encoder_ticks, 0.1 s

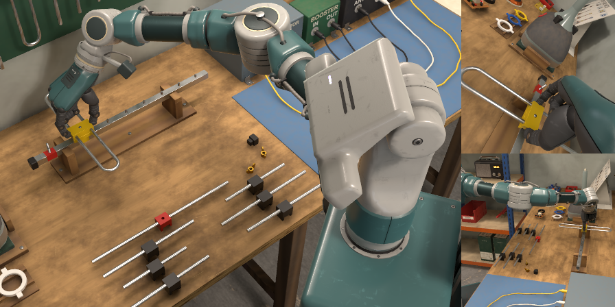R joints 86 48 -98 51 128 -60 -65, 667 -311 100, 0 0 -100, 55 84 0, 28, tips 16 17 124, 15 75 125, 7 45 63, -10 43 56, -22 42 51. Torso joints 613. Base. Camera 71 468 1086, 21 -62 -76, -95 -32 0
3030,2589,933,2632,3506,1360,1307,28,16,17,124,15,75,125,7,45,63,-10,43,56,-22,42,51,613,0,0,2048

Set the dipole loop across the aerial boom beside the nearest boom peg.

3014,2585,939,2624,3506,1367,1298,12,17,32,122,16,61,123,7,45,63,-10,43,56,-21,41,51,613,0,0,2048
